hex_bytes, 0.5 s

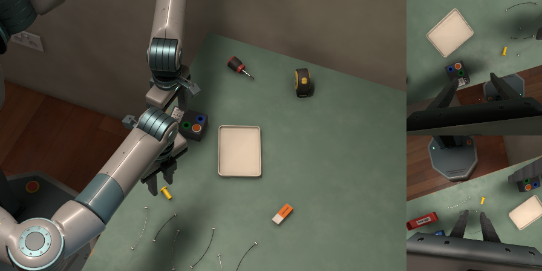R -106 1423 781, -3 100 4, 75 0 66, 36. L -85 1455 985, 2 100 -3, -52 -1 -85, 96. Camera 1573, 0 84 54, 100 0 0

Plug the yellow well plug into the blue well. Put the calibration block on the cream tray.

9F594CB928038288E1B8E74E5E5A218057CC5F03F8
